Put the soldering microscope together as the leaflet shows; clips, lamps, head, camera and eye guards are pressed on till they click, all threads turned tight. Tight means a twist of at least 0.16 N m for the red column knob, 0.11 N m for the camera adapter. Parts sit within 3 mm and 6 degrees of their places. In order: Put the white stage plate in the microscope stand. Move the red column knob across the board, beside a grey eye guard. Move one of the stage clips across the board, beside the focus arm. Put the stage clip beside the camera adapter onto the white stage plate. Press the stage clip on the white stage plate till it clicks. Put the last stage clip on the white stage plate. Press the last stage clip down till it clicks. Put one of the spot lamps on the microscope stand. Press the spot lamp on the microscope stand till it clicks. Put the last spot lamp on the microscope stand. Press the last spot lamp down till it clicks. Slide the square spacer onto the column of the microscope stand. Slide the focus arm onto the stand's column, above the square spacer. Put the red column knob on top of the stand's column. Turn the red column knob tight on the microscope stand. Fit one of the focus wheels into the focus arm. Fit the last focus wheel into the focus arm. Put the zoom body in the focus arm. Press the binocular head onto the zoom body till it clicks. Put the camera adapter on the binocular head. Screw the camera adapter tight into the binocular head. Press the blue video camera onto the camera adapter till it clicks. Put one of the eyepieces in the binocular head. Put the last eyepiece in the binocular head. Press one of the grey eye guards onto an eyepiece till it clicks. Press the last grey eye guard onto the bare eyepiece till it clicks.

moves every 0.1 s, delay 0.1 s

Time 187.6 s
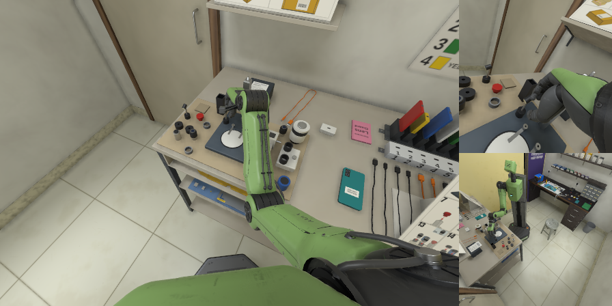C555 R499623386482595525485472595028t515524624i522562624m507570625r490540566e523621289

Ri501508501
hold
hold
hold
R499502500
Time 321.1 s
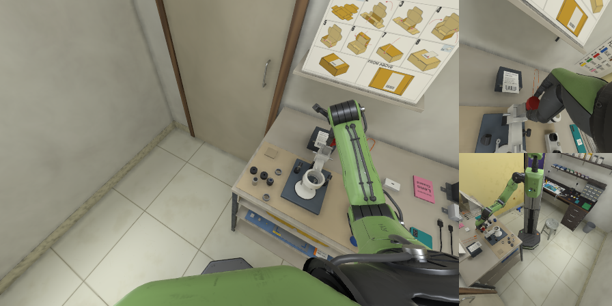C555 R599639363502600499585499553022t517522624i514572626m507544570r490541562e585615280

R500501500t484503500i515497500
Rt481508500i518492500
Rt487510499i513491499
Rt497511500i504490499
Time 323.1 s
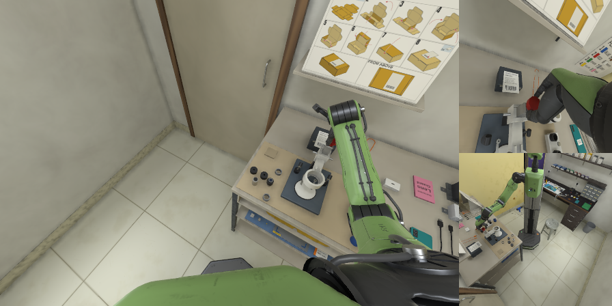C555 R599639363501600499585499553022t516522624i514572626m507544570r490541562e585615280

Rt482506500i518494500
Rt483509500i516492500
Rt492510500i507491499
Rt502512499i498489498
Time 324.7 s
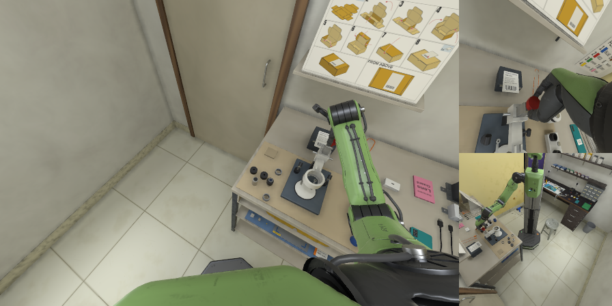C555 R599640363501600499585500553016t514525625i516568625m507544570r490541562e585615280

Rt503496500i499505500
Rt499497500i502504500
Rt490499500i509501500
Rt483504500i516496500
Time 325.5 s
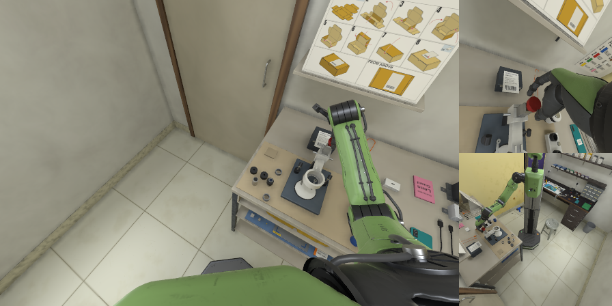C555 R599640363501600499585500553008t496531624i534563625m507544570r490541562e585615280

Rt510512499i492488497
Rt511508500i494492498
Rt511507500i494493498
Rt512507499i493493497
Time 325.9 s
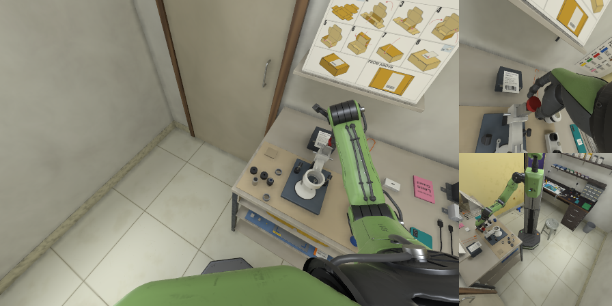C555 R599639363501600499585499553007t499532624i530562626m507544570r490541562e585615280

Rt513507498i493493497
Rt514508497i492493496
Rt514509497i492492497
Rt514511497i492491497
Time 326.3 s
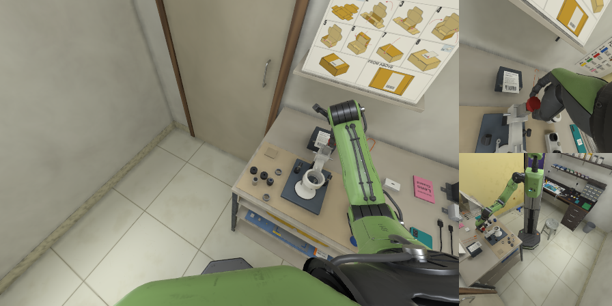C555 R599640363501600499585500553013t505527624i524566625m507544570r490541562e585615280

Rt512512497i494490497
Rt510513497
Rt504499500i497502500
Rt503496499i498505500
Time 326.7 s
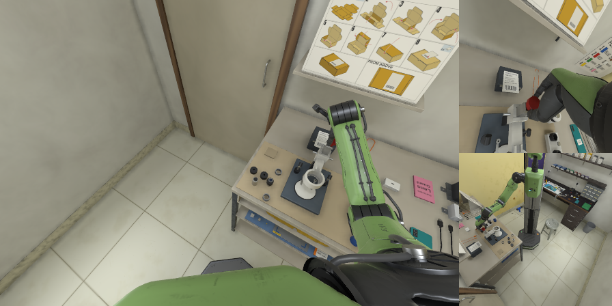C555 R599640363501600499585500553017t515525625i515569625m507544570r490541562e585615280

Rt501496499i500505500
Rt494498500i506503500
Rt485502500i514498500
Rt481507500i518493500
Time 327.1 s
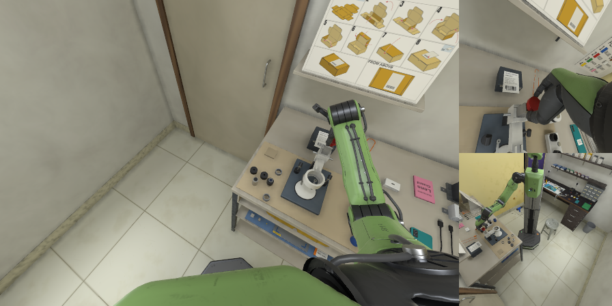C555 R599640363501600499585500553022t510521624i521573626m507544570r490541562e585615280

Rt485510500i514491500
Rt494511500i505490499
Rt504512500i496489498
Rt510513499i493487497
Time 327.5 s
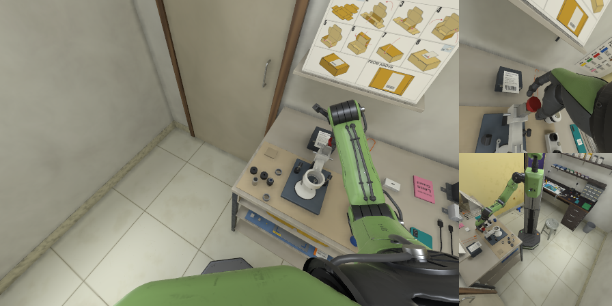C555 R599640363501600499585500553006t497532624i532561625m507544570r490541562e585615280

Rt511508500i494492498
Rt511507500
Rt512506499i494493497
Rt513507498i493493497
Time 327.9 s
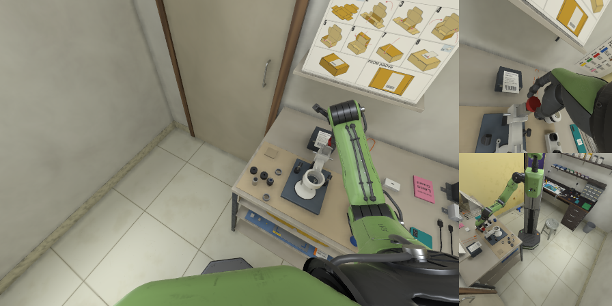C555 R599640363501600499585499553007t499531625i530561625m507544570r490541562e585615280

Rt514508498i492493497
R499500500t514509497i491493497
R499500500t514510497i491492497
Rt513512497i492490497
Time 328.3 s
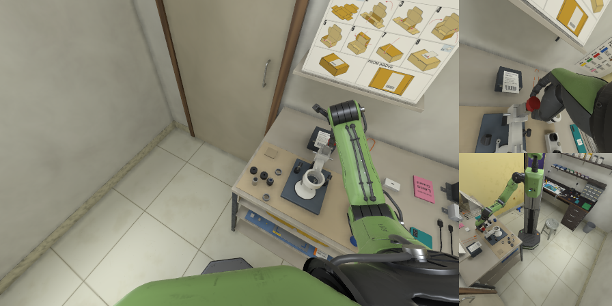C555 R599640363501600499585499553014t507527624i523567626m507544570r490541562e585615280

Rt511513497
Rt506500500i497501500
Rt504497499i499504500
Rt502496499i499505500
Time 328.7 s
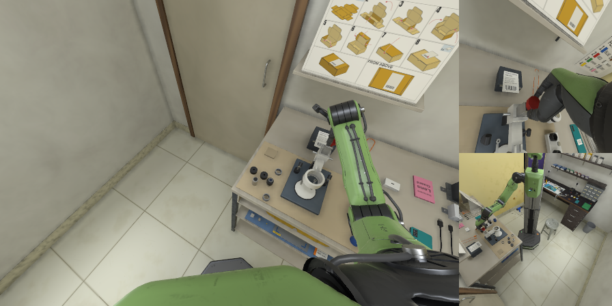C555 R599640363501600499585499553019t516524625i515570626m507544570r490541562e585615280

Rt497497500i503503500
Rt488500500i510500500
Rt482505500i517495500
Rt482509500i517491500
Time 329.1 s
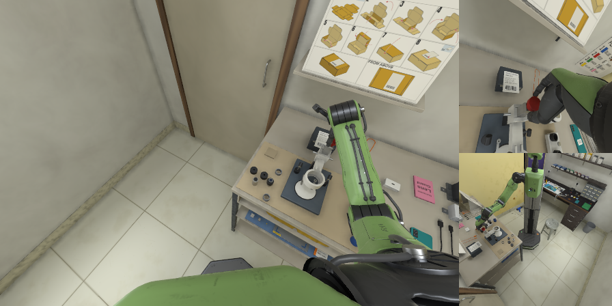C555 R599640363501600499585500553022t509521624i521572626m507544570r490541562e585615280

Rt491510500i510491500
Rt501512500i500489499
Rt508513499i493488497
Rt510512499i493488497
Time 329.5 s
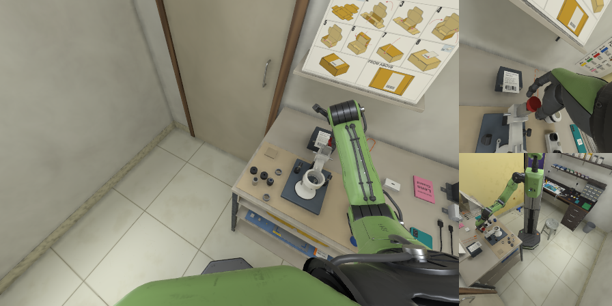C555 R599640363501600499585500553006t497532625i533561625m507544570r490541562e585615280

Rt511507500i494492498
Rt511507499i494493497
Rt512506499i492493497
Rt513507498i492493496
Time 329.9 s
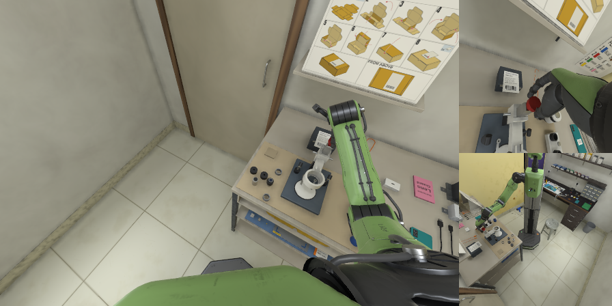C555 R599640363501600499585500553009t501530625i529563626m507544570r490541562e585615280

Rt514508498i492493497
Rt514510497i492492497
Rt513511497i492490497
Rt512513496i494489497
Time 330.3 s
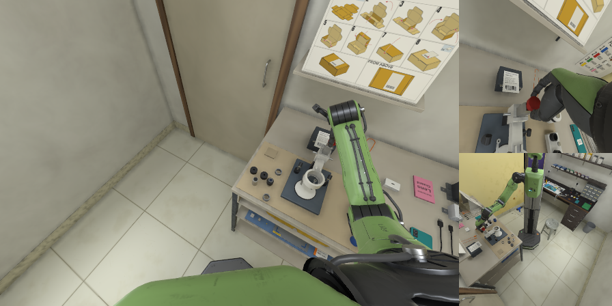C555 R599640363501600499585500553015t509526625i521567626m507544570r490541562e584615280

hold
Rt504499500i498503500
Rt502496500i499505500
Rt499496500i500505500
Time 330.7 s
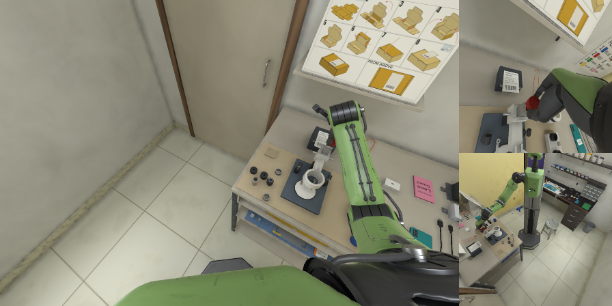C555 R599640363501600499585500553018t516524625i515570626m507544570r490541562e584615280

Rt492498500i507502500
R500501500t484503500i515497500
Rt481508500i518492500
Rt487510499i513491499
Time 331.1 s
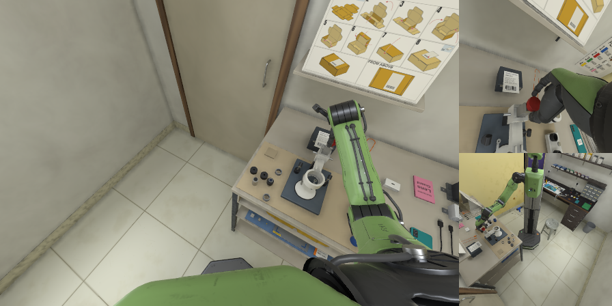C555 R599640363501600499585500553019t502524625i529570626m507544570r490541562e585615280

Rt497511499i504490499
Rt506512499i496489498
Rt509512499i492488497
Rt511507500i494492498
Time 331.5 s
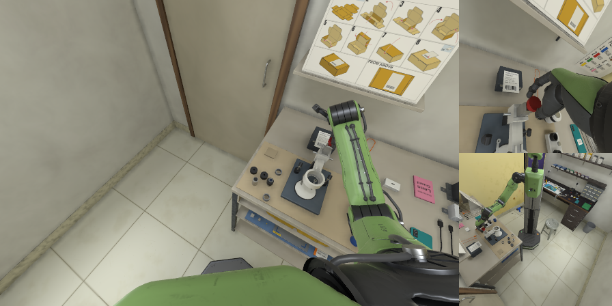C555 R599640363501600499585500553005t498533624i532560625m507544570r490541562e585615280

Ri494493498
Rt512506499i493493497
Rt512507498i492493497
Rt514508498i492493497
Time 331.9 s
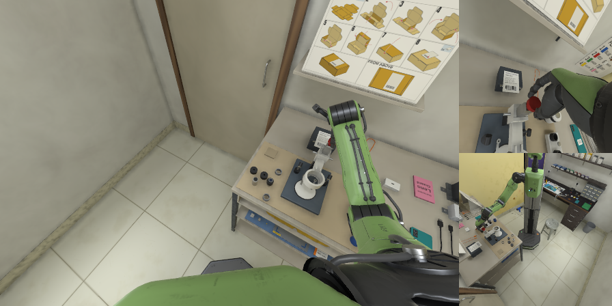C555 R599640363501600499585500553009t501530624i529563625m507544570r490541562e585615280

Rt514509497i492492497
Rt514511497i492491497
Rt513512497i493490497
hold
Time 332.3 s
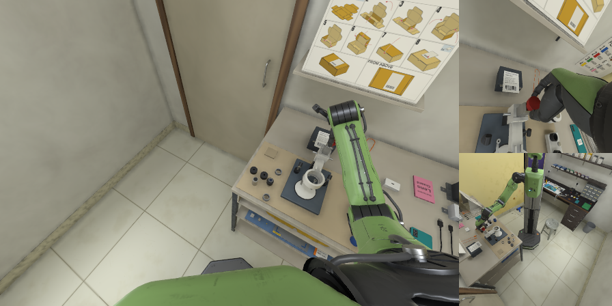C555 R599640363501600499585500553016t512525625i517568626m507544570r490541562e584615280

Rt505500500i497502500
Rt503497499i499504500
Rt501496500i499505500
Rt495497500i504503500
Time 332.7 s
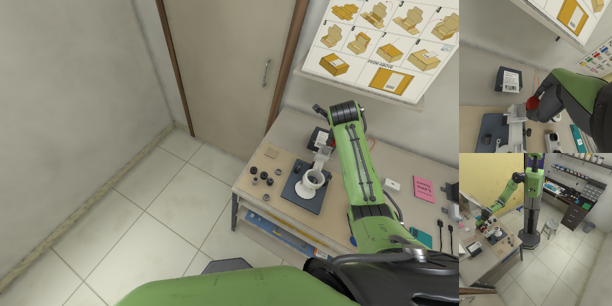C555 R599640363501600499585500553020t517523624i515571626m507544570r490541562e585615280

Rt487501500i512499500
Rt481506500i517494500
Rt483509500i516491500
Rt492510499i507491499
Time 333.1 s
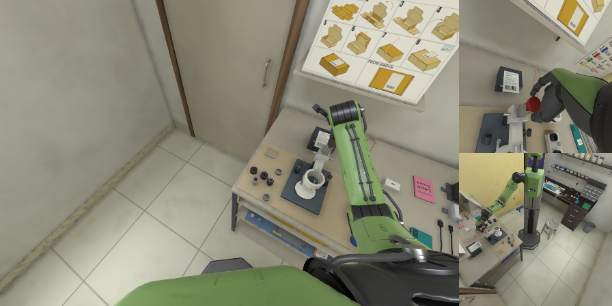C555 R599640363501600499585500553016t498525625i531568626m507544570r490541562e585615280

Rt503512499i499489498
Rt509513499i493488497
Rt512508500
Ri494492498
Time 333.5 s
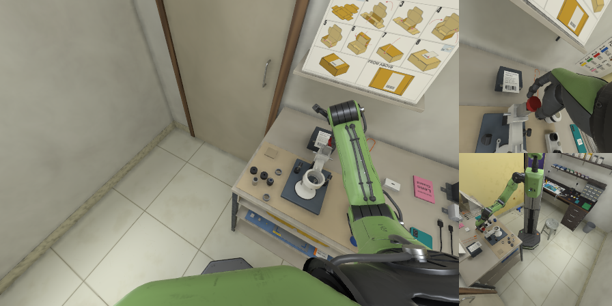C555 R599640363501600499585500553005t498533624i532561625m507544570r490541562e585615280

Ri494493498
Rt512507499i493493497
Rt513507498i492493497
Rt514508497i491493496
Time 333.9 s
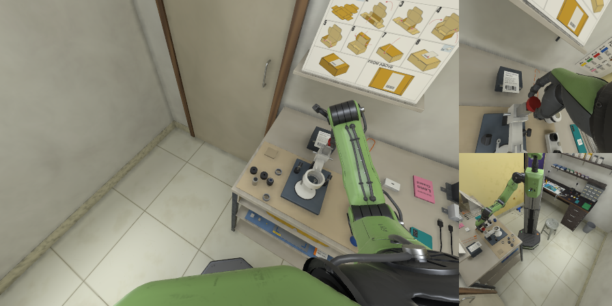C555 R599640363501600499585500553010t502529624i527564626m507544570r490541562e585615280

Rt514509497i491492497
Rt514511497i493490497
Rt512513497i495489498
Rt506500500i496501500
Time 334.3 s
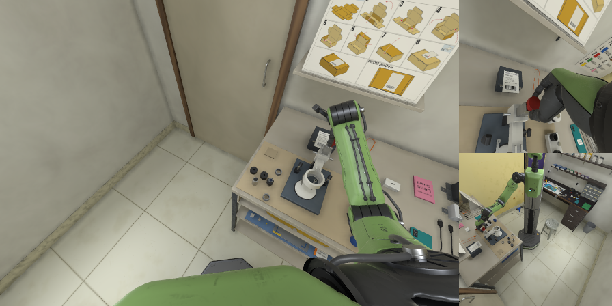C555 R599640363501600499585500553016t513525625i517568626m507544570r490541562e585615280

Rt504498500i498503500
Rt503496500i499505500
Rt499497499i502503499
Rt490499500i509501500
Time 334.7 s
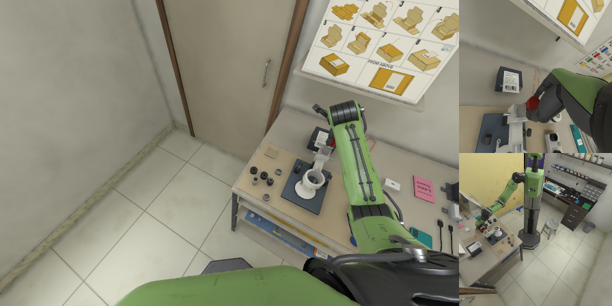C555 R599640363501600499585500553021t517522625i515572626m507544570r490541562e585615279

Rt483504500i516496500
Rt481509500i517492500
Rt488510500i511491500
Rt499511500i502490499
